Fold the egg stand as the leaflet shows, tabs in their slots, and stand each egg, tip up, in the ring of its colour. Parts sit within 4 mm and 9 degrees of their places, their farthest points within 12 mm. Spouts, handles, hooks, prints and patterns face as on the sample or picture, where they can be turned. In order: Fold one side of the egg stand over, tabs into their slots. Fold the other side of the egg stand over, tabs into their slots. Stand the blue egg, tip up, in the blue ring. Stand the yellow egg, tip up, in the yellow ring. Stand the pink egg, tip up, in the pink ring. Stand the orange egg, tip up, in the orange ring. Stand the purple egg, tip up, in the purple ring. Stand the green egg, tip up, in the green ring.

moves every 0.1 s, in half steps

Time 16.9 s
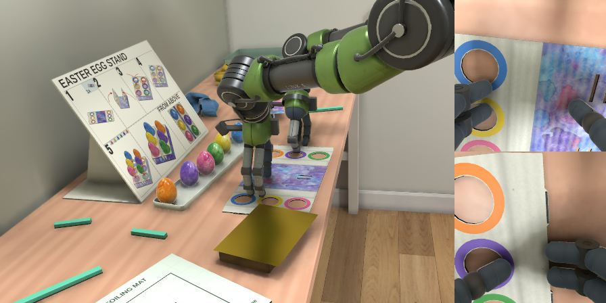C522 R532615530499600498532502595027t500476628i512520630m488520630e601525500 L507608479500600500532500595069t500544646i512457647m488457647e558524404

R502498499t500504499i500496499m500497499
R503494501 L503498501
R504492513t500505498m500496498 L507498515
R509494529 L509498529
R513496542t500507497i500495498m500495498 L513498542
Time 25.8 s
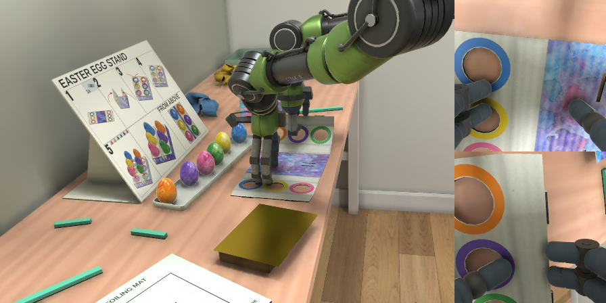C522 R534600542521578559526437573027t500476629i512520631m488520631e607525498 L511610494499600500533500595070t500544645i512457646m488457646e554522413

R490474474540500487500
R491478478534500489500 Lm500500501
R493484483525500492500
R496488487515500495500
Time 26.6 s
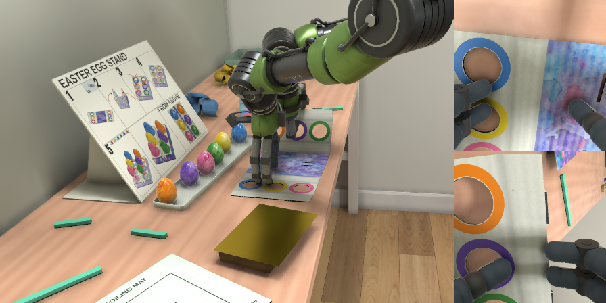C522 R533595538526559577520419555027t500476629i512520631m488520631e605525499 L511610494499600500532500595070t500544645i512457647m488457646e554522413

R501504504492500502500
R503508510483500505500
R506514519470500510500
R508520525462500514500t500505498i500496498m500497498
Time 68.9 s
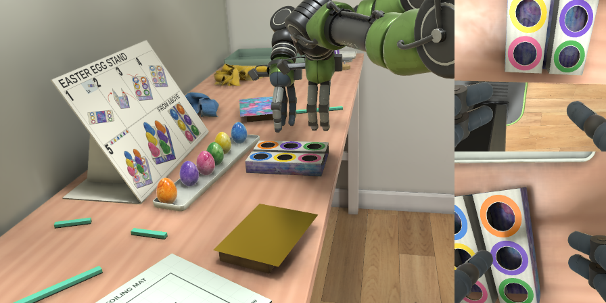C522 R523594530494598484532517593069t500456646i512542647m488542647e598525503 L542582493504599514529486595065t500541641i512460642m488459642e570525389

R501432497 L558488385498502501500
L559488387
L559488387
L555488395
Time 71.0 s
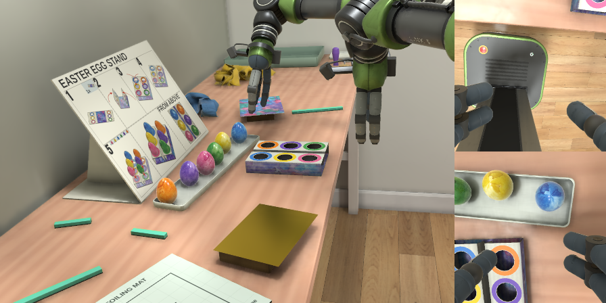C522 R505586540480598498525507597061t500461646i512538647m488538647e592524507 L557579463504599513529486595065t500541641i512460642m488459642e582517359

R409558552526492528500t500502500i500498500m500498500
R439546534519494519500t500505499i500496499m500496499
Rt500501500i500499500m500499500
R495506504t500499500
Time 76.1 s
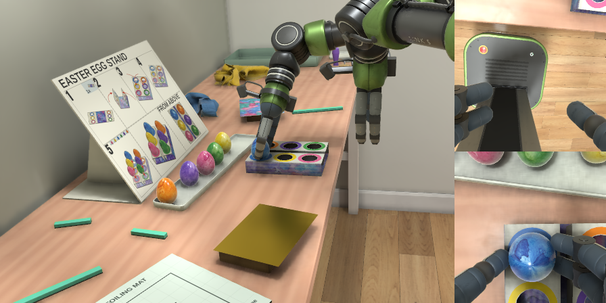C522 R508601506470595507521500598037t500473645i512527647m488527646e609525497 L557579463504599513529486595065t500541641i512460642m488459642e582517359

Rt500496500i500504500m500504500
Ri500504500
Rt500497500m500502500
Rt500498500m500502500
Rt500498500
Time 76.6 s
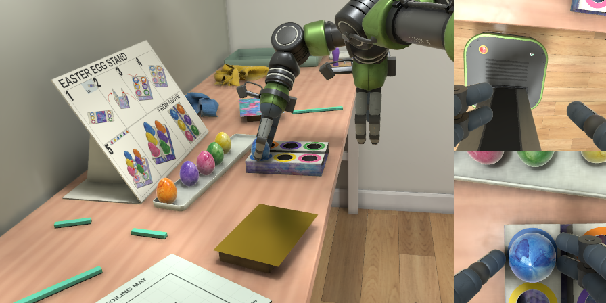C522 R508602506470595507521500598047t500468645i512532647m488532646e609525497 L557579463504599513529486595065t500541641i512460642m488459642e582517359

hold
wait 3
R502470499
R500440500t500495500i500504500m500504500
R495414506500498500500
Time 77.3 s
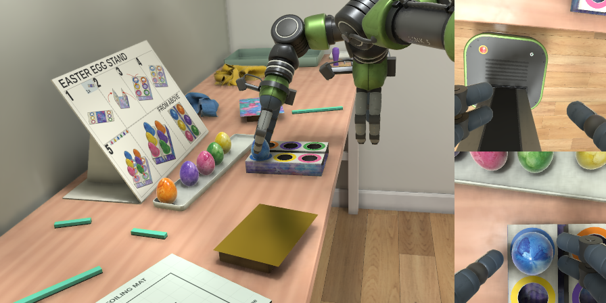C522 R508596506470595507521500598051t500465645i512533647m488533646e610525497 L557579463504599513529486595065t500541641i512460642m488459642e582517359

R488412516500494500500i500504500
R465432543500482500500
R441458571500470500500
R422490592500460500500
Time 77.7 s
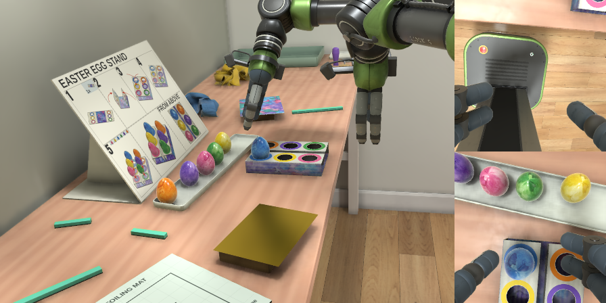C522 R501585514469595503509500600056t500463645i512536647m488535646e604525499 L558579463504599513529486595065t500541641i512460642m488459642e582517359

R418514597500458500500
R421540594500460500500
R429552586500464500500
R455540556500476500500
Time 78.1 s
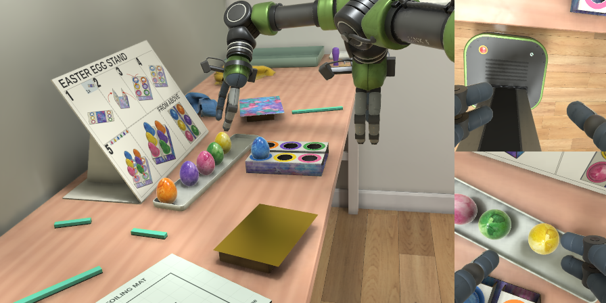C522 R487592530469595495485501599056t500463645i512536647m488535646e580522510 L557579463504599513529486595065t500541641i512460642m488459642e582517359

R479520528
hold
hold
hold
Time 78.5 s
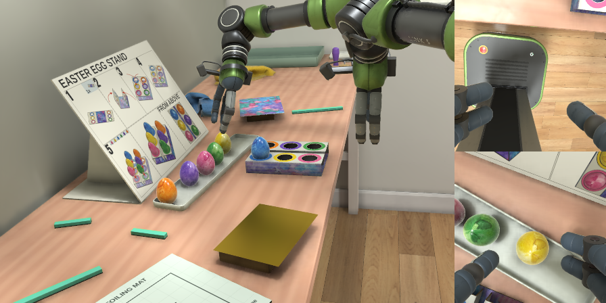C522 R486593532469595494483500598056t500463645i512536647m488535646e575519514 L558579463504599513529486595065t500541641i512460642m488459642e582517359

R501522497
R502544499502498499500
R502554499
R502548499t500504500i500496500m500496500
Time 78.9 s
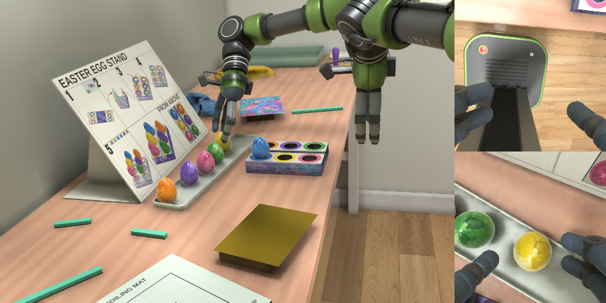C522 R486600531470595495482500598056t500463645i512536647m488535646e573519514 L557579463504599513529486595065t500541641i512460642m488459642e582517359

R502538499500500500500t500512500i500488500m500488500
R504532499i500488500
R504520499t500501500i500499500m500499500
Rt500504499i500496499m500497499
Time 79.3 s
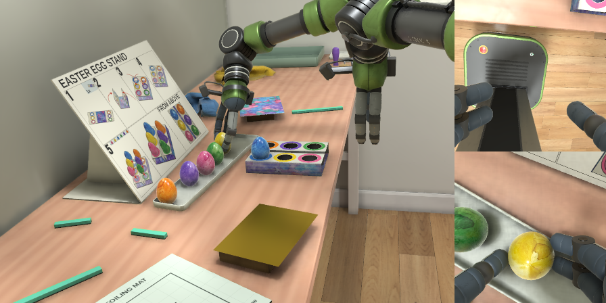C522 R486605531470595494482500598039t500471645i512527647m488527646e571518516 L557579463504599513529486595065t500541641i512460642m488459642e582517359

Rt500501500i500499500m500499500
Rt500506499i500495499m500495499
Rt500507499i500493499m500494499
Rt500508498i500493498m500494499
Rm500494499
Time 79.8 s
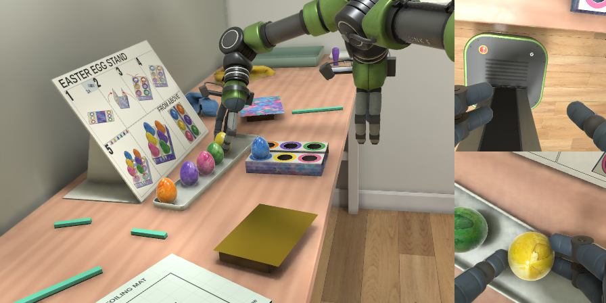C522 R486606531470595495482500598034t500474645i512525646m488525646e571518516 L557579463504599513529486595065t500541641i512460642m488459642e582517359

R502492499t500508498i500493498
R502464499i500493499
R502432499
R507408496
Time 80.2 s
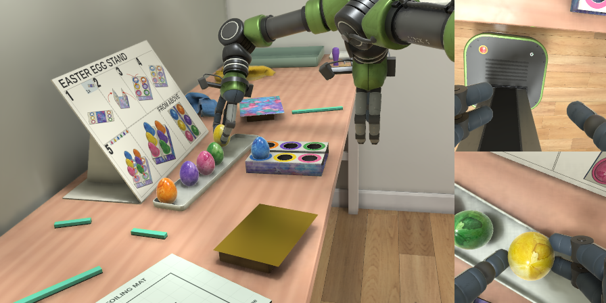C522 R486599531470595495482500598034t500474645i512525647m488525646e573519515 L557579463504599513529486595065t500541641i512460642m488459642e582517359

R517402486
R542414466
R568432443
R590456425
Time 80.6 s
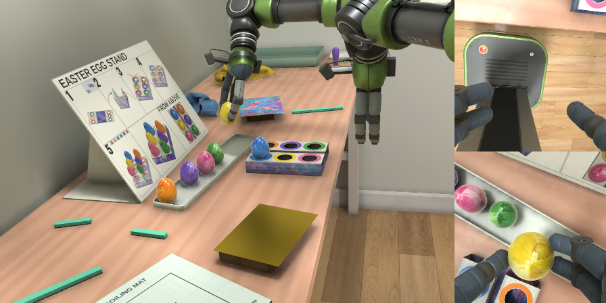C522 R494584525470595495482500598034t500474645i512525647m488525646e583522509 L557579463504599513529486595065t500541641i512460642m488459642e582517359

R599470416
R603488415
R603502415
R600520418
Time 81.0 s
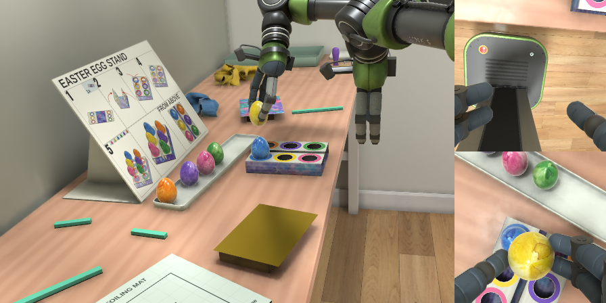C522 R511582511470595495482499598034t500474645i512525647m488525646e602525499 L557579463504599513529486595065t500541641i512460642m488459642e582517359

R593528424
R565524448
R533512473
hold
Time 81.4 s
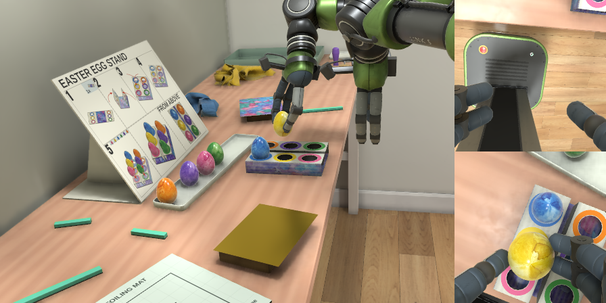C522 R522586502470595495482499598034t500474645i512525647m488525646e616524494 L558579463504599513529486595065t500541641i512460642m488459642e582517359

R502500499
hold
hold
hold
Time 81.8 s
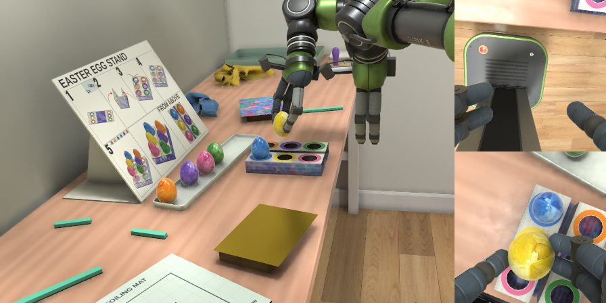C522 R522586502470595495482500598034t500474645i512525647m488525646e617524494 L557579463504599513529486595065t500541641i512460642m488459642e582517359

R502526499
R502552499
R502568499
R500564500
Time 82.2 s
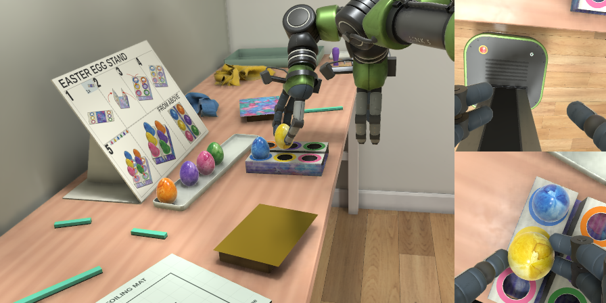C522 R522595502470595494482500598034t500474645i512525647m488525646e616524495 L557579463504599513529486595065t500541641i512460642m488459642e582517359

R500548500
R502532499
R502520499
R502514499t500505499i500495499m500496499
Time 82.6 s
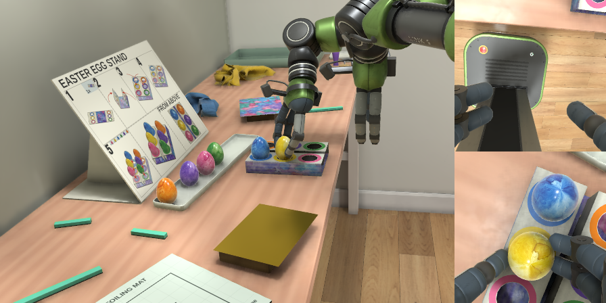C522 R522601502470595495482500598034t500474645i512525647m488525646e614524495 L557579463504599513529486595065t500541641i512460642m488459642e582517359

Rt500502500i500498500m500498500
R502504499t500499500i500501500m500501500
Rt500498500i500502500m500502500
Rt500497500i500504500m500504500
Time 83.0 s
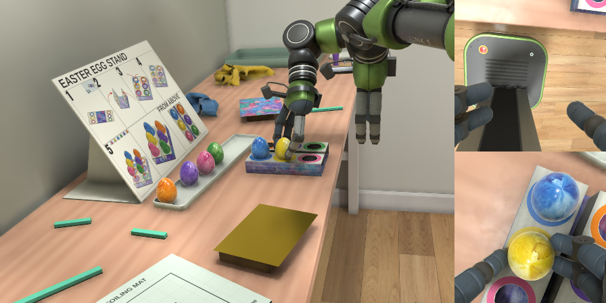C522 R522601502470595495482500598038t500472645i512527647m488526646e614524495 L557579463504599513529486595065t500541641i512460642m488459642e582517359

Rt500496500i500504500m500505500
Rt500496500i500505500
Rm500503500
Rm500502500
Rt500499500
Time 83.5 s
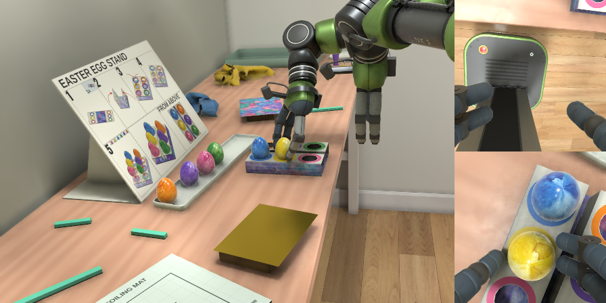C522 R522601502470595495482500598047t500468645i512532647m488532646e614525495 L557579463504599513529486595065t500541641i512460642m488459642e582517359

hold
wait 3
R502470499
R500440500t500495500i500504499m500504500
R494416500500498500500
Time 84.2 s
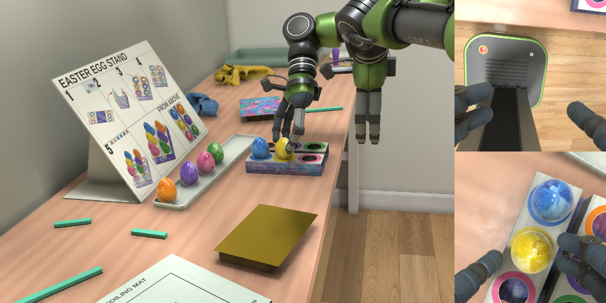C522 R522595502470595495482500598051t500466645i512533647m488533646e615524495 L557579463504599513529486595065t500541641i512460642m488459642e582517359

R479414500500494500500i500503500
R443432499500486500500
R408454500500478500500
R380480500500472500500
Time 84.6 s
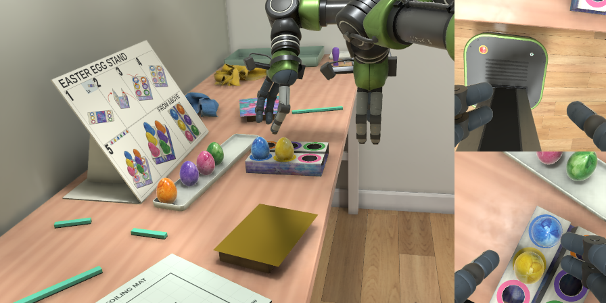C522 R511584502470595492473500596056t500463645i512536647m488535646e608525497 L558579463504599513529486595065t500541641i512460642m488459642e582517359

R372498499500468500500t500500501
R372514499500468500500
R375526498500468500500
R380538498500470500500
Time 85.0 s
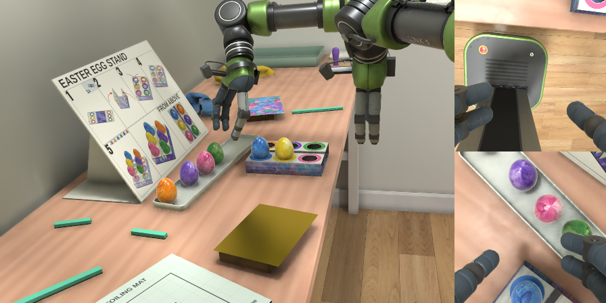C522 R489588502473595486455500589056t500463646i512536647m488535646e582523504 L557579463504599513529486595065t500541641i512460642m488459642e582517359

R391546499498472501500
R427534500500482500500
R465518501
R494504500500498500500
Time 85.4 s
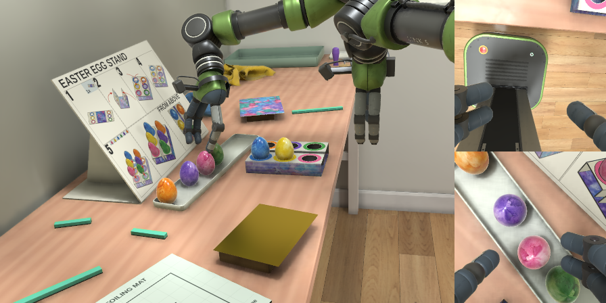C522 R476593502475595483446500584056t500463646i512536647m488535646e562515508 L557579463504599513529486595065t500541641i512460642m488459642e582517359

hold
hold
R508506504501486502500
R509516508501476502500
